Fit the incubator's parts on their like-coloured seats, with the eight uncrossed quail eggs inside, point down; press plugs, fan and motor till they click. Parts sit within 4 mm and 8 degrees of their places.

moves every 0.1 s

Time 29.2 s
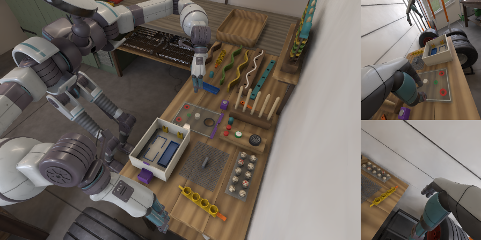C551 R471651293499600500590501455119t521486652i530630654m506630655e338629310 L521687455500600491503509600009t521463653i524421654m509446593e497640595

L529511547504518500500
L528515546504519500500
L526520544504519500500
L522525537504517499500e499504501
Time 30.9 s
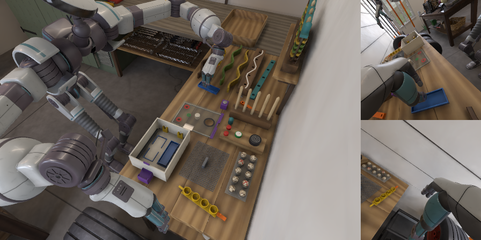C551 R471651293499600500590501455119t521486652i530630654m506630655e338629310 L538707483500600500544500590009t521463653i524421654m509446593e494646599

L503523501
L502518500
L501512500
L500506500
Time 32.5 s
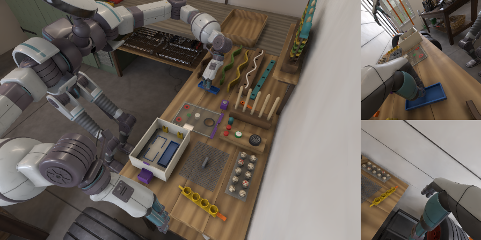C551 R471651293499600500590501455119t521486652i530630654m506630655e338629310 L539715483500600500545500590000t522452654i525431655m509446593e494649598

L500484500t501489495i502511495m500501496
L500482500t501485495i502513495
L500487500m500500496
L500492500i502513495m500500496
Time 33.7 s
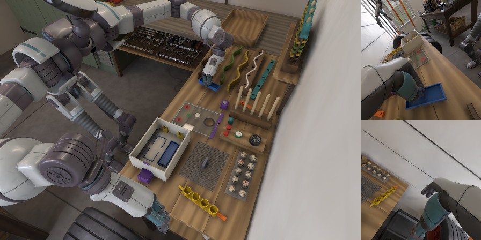C551 R471651293499600500590501455119t521486652i530630654m506630655e338629310 L539707483500600500545500590000t521450653i525432655m509446580e494646599

L493493493500496499500m500498499
L484487484500491499500
L475481473500486499500
L471481464500483499500
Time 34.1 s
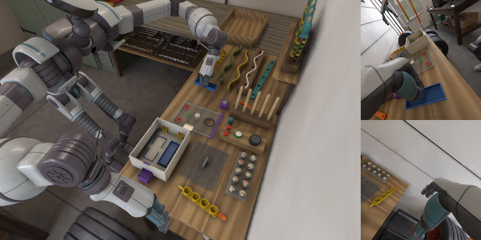C551 R471651293499600500590501455119t521486652i530630654m506630655e338629310 L532702476502600500531499595000t521450653i525432655m509444579e493645600

L470482458500481499500e507490492
L470485455500480500500
L471486454500480499500
L470488453500480499500
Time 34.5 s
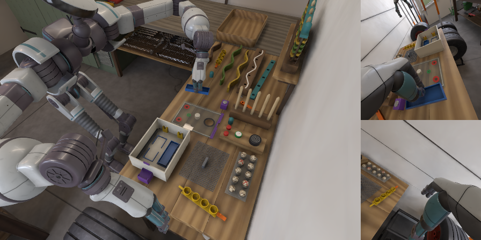C551 R471651293499600500590501455119t521486652i530630654m506630655e338629310 L520696457502600502503498600000t521450653i525432655m509444579e498642594

L471488452500480499500
L472489451500480500500e525492461
L472491451500481499500e526491456
L473491451501481499500e527492449
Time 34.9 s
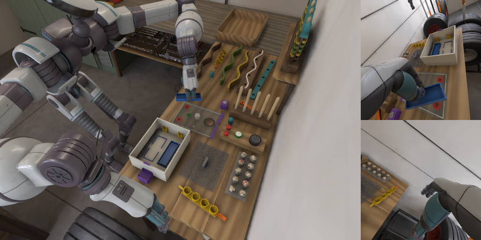C551 R471651293499600500590501455119t521486652i530630654m506630655e338629310 L508692438502600504476497597000t521450653i525432655m509444579e507639579

L473491450501480499500e527494439
Re500503500 L473492450500480499500e525494433
L473492450500480499500e522492428
L473492450501480500500e519492425
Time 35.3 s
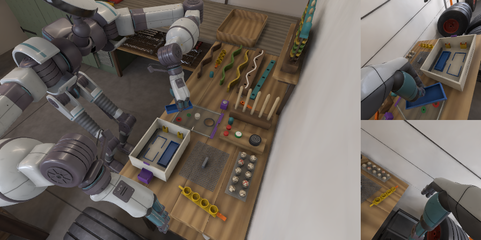C551 R471651293499600500590501455119t521486652i530630654m506630655e338629310 L497688417501600505449496586000t521450653i525432655m509444579e517637552

L474491450501480500500e513490419
L473493450501480500500e508490418
L474494451501480499500e502490417
L474497453501480499500e497492420
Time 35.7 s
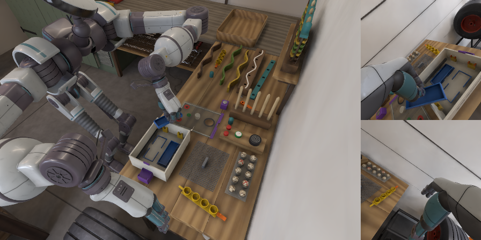C551 R471651293499600500590501455119t521486652i530630654m506630655e338629310 L486685397499600506427495568000t521450653i525432655m509444579e521633520

L475502456501480499500t503487496e492494424
L476509461501480500500e489501431
L479519467501481500500e487509439
L482528473501481500500e486515447
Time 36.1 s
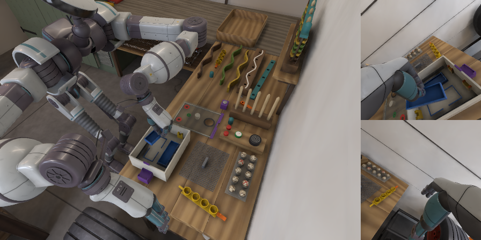C551 R471651293499600500590501455119t521486652i530630654m506630655e338629310 L476690382497600507411494545000t522450653i525433655m509444579e517633491

L486537483501483500500e487521459
L489541492501486500500e490524472
L494534498500490500500e494521485
L497522501500494500500
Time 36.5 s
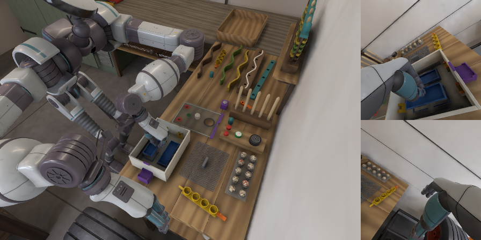C551 R471651293499600500590501455119t521486652i530630654m506630655e338629310 L472705378495600507404494528000t522450653i525433655m509444579e513642479

L499512501500497500500
L499507501
hold
L500501501
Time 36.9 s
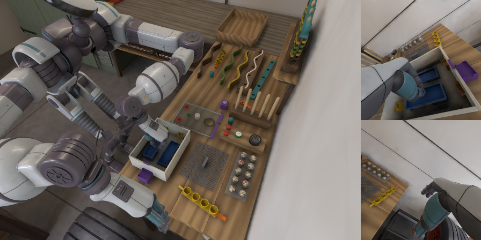C551 R471651293499600500590501455119t521486652i530630654m506630655e338629310 L472707379495600508404493526000t522450653i525433655m509444579e512644478

hold
L500500500
hold
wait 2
L500504499
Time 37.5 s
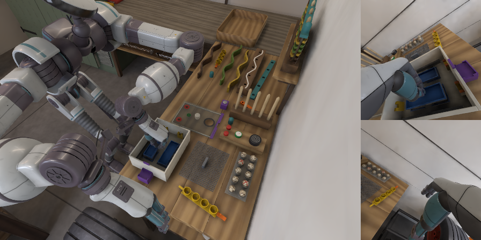C551 R471651293499600500590501455119t521486652i530630654m506630655e338629310 L472708379495600508404493527000t522450653i525433655m509444579e512644478

L499507499500501500500
L499509499
L500508500
L500507500
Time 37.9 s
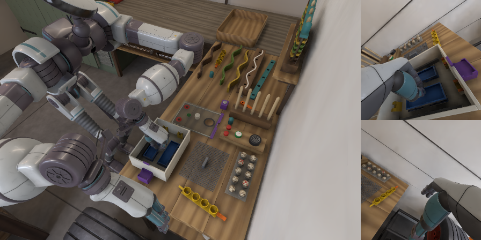C551 R471651293499600500590501455119t521486652i530630654m506630655e338629310 L472711378496600508404494527000t522450653i525433655m509444579e512646478

L500505500
hold
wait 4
L500501501
L500501502t502490497i501509497
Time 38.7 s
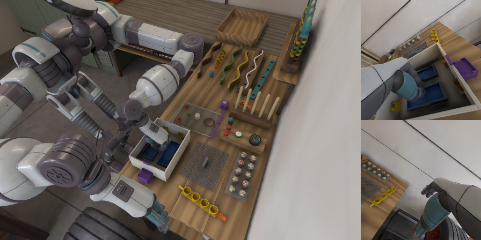C551 R471651293499600500590501455119t521486652i530630654m506630655e338629310 L472712378495600508404494527000t522450653i525433655m509444579e512647478

Lt501497499i501503499
Lt500501500i500499500
hold
Lt500501500
Lt500501500i500499500
Lt500503500i499497500
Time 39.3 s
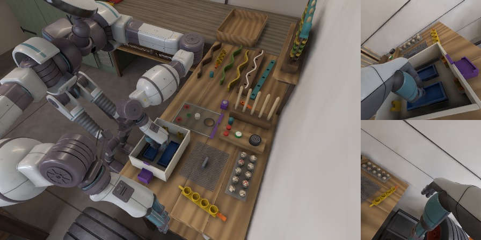C551 R471651293499600500590501455119t521486652i530630654m506630655e338629310 L472712379495600508404493527000t522452653i525431655m509444579e512647478

Lt500507500i499493500m500501504
Lm500504505
Li499497500m500500506
L500498500m500500504
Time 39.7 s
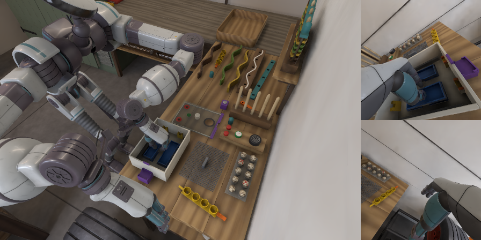C551 R471651293499600500590501455119t521486652i530630654m506630655e338629310 L472712379495600508404493527003t521459653i524424655m509447584e512647478

L500488500m500500503e500490499
L500476500m500500503e501481500
L500464500497500498500m500500503e502462502
L500461501495500496500m500500503e502458504
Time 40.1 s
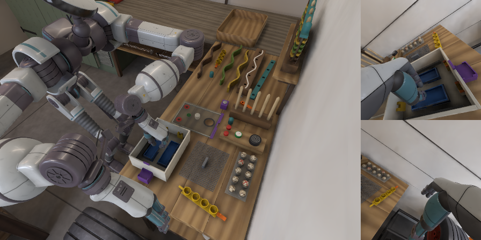C551 R472651293499600500590501455119t521486652i530630654m506630655e338629310 L472704379496600506404495527004t522459653i524425655m509446588e513639478

L499466501495500496500m500500503e501468504
L499477501497500498500m500500503e501484504
L500487500498500499500m500500503e500492502
L501494500
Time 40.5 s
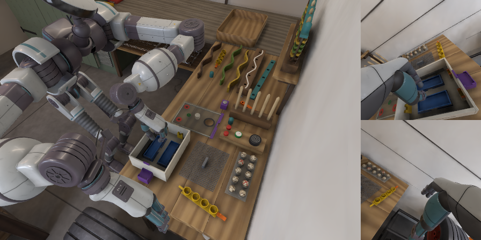C551 R471651293499600500590501455119t521486652i530630654m506630655e338629310 L471693379500600500404500528003t522459653i524425655m509446592e513630480

hold
L500500501
hold
hold
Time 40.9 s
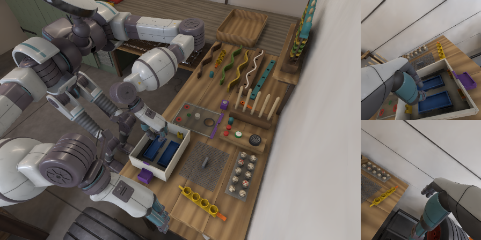C551 R471651293499600500590501455119t521486652i530630654m506630655e338629310 L471692379500600500404500528003t522459653i524425655m509446593e513630480

hold
Lt500502500i500497501m500500501
Lt499513502i500483503m499498514
Lt499532503i504465503m498488538
Lt500542501i504456499m499453556
Lt501541497i508464496m501428545
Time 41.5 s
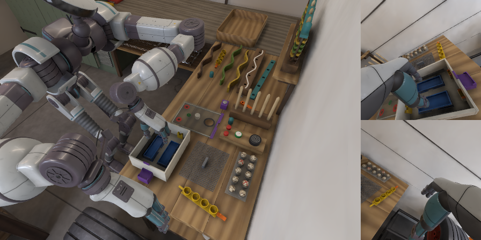C551 R471651293499600500590501455119t521486652i530630654m506630655e338629310 L471692379500600500404500528055t521488657i526391658m507433632e513630480

Lt501526495i507479495m502446522
Li506491498m502469503
Lm501487500
Li501499500
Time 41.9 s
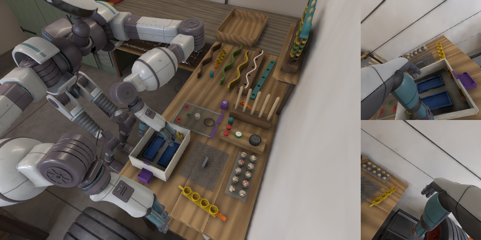C551 R471651293499600500590501455119t521486652i530630654m506630655e338629310 L471692379500600500404500528119t522513652i534370654m509374654e513630480

hold
L505498498t500491502i500507501m500506500
L514495496500502500500t500487502i500510501m500511500
L522493495500503500500t500485501i500512500m500511499
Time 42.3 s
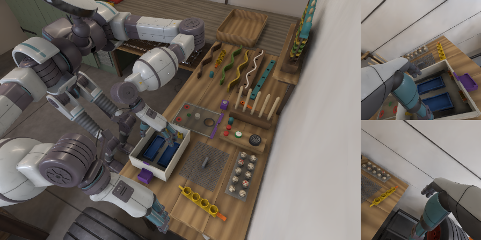C551 R471651293499600500590501455119t521486652i530630654m506630655e338629310 L474691378500600500404500529110t522507653i534377655m509376655e513629481

L527493494500504500500t500488500i500510500m500510500
L528493493499504500500t500490500i500510500m500509500e504493514
L528493492499504500500t500490500i500510500m500510500
L528494492500504500500t500489500i500511500m500511500
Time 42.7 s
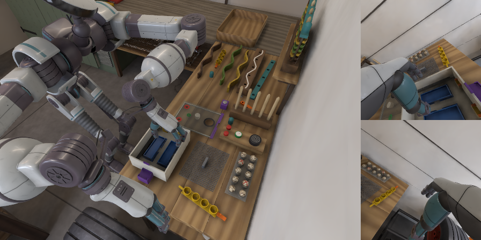C551 R471651293499600500590501455119t521486652i530630654m506630655e338629310 L485688375500600500406500534082t522492653i534390655m509389655e515627486

L528496492500504500500t500489500i500511500m500511500
L528497492499503500500t500490500i500511500m500511500
L528497491499503499500t500491500i500511500m500511500e502499507
L528498491500503499500t500492500i500511500m500511500e501499504
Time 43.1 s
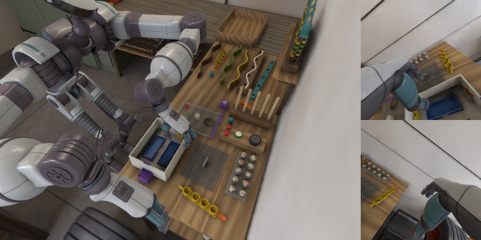C551 R471651293499600500590501455119t521486652i530630654m506630655e338629310 L497687372500600500408500539056t522480653i534404655m509403655e516627490

L528499490500503500500t500492500i500511500m500511500e501499504
L527502490499503500500t500491500i500505500m500511500e501503503
L527504490t500492500i500505500m500505500e501502503
L527506490499502500500t500497500i500503500m500504500
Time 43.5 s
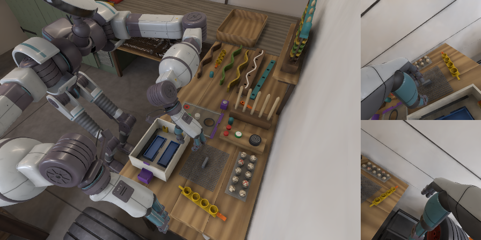C551 R471651293499600500590501455119t521486652i530630654m506630655e338629310 L508687368501600501409500542035t522470653i534414655m509415655e516628491

L526508489t500501500i500501500m500501500
L525512489500502500500t500497499i500503499m500504499
L524514489500502499500t500499500i500501500m500501500
L522517491499502499500t500496499i500502499m500502499
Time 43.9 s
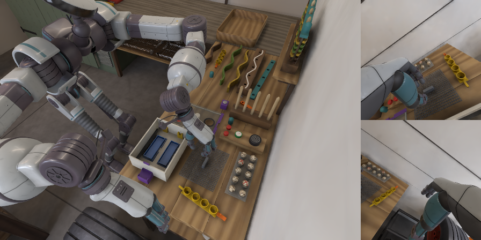C551 R471651293499600500590501455119t521486652i530630654m506630655e338629310 L518691363500600501411500545029t522467653i534417654m509418654e516631489

L518521493499502499500t499500500i500500501m500499500e500509498
L513521495499503500500
L507518497
L504514499
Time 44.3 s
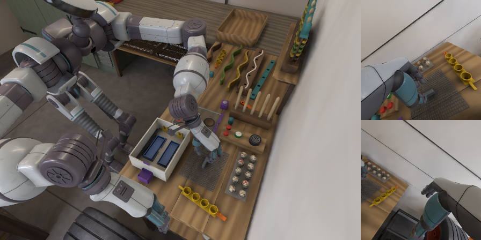C551 R471651293499600500590501455119t521486652i530630654m506630655e338629310 L524700361500600500412500548029t521467653i534417655m509417654e516635489

L501509500500501499500i500500499
L500504500
hold
hold
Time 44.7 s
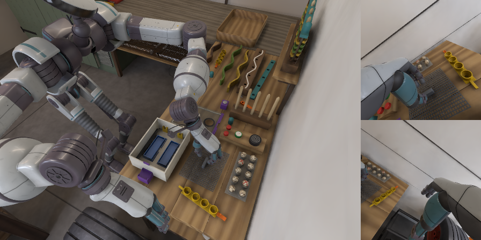C551 R471651293499600500590501455119t521486652i530630654m506630655e338629310 L525702361501600500413501548030t521467653i534417654m509417654e516637489

hold
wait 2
L500508500
L499517499
L499524499
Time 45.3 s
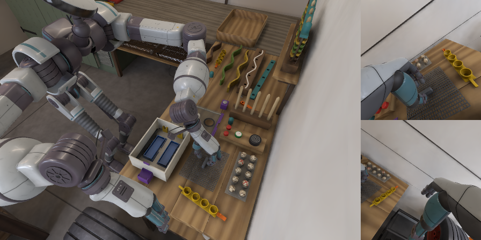C551 R471651293499600500590501455119t521486652i530630654m506630655e338629310 L524706361501600500413501549030t521467653i534417654m509417654e516639489

L499523499e499510497
L500518500e500506500
L500512501
hold
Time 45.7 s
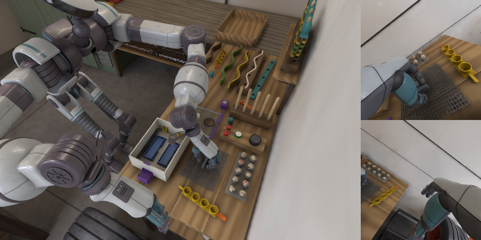C551 R471651293499600500590501455119t521486652i530630654m506630655e338630310 L524713361501600501413501548030t521467653i534417654m509417654e516643488

L500502500
hold
Lt500497500i500502500m500503500
Lt500496500i500504500m500504500
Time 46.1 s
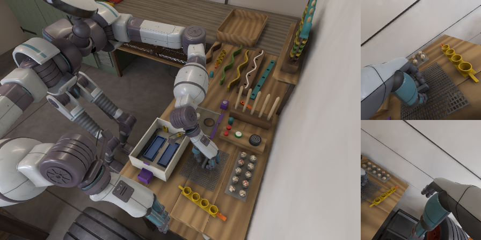C551 R471651293499600500590501455119t521486652i530630654m506630655e338630310 L524714361501600500413501548027t521466653i534418654m509419654e516643488

Lm500504500
Lt500496500i500504500m500504500
Lt500497500i500504500m500504500
Lt500497500i500504500m500504500
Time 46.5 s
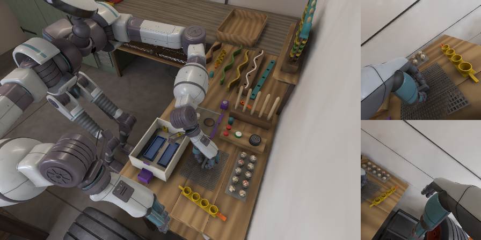C551 R471651293499600500590501455119t521486652i530630654m506630655e338630310 L524714361501600500413501548018t521461653i534423654m509424654e516643488

Lt500497500i500504500m500504500
Lt500497500i500504500m500504500
Lt500497500i500504500m500504500
Lt500496500i500504500m500505500
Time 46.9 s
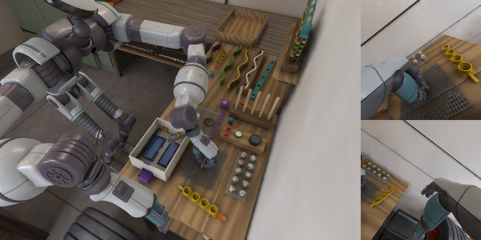C551 R471651293499600500590501455119t521486652i530630654m506630655e338630310 L524714361501600500413501549010t521459653i534428654m509428654e516643488

Lt500501500i500504500m500499500
Lt500497499i499501499m500501499
L500500500t501488496i499504498m499505497
Lt502479493i498508497m499510496
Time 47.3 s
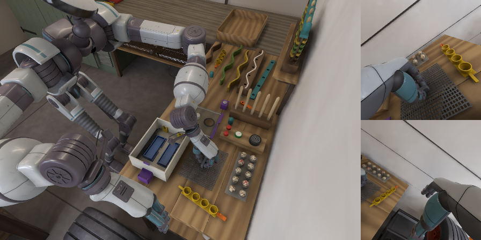C551 R471651293499600500590501455119t521486652i530630654m506630655e338630310 L524714361501600500413501548008t521457653i533429654m509429654e516643488

L500495500t503477492i498510496m499510495
L500487500t502479493
L500482500m499510496
L500484500
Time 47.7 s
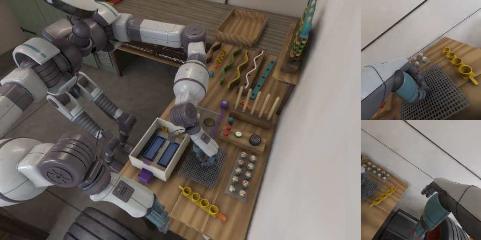C551 R471651293499600500590501455119t521486652i530630654m506630655e338630310 L524709361501600500413501549006t521456652i533429654m508429654e516641489

L500489500
L500493500
L500496500
hold
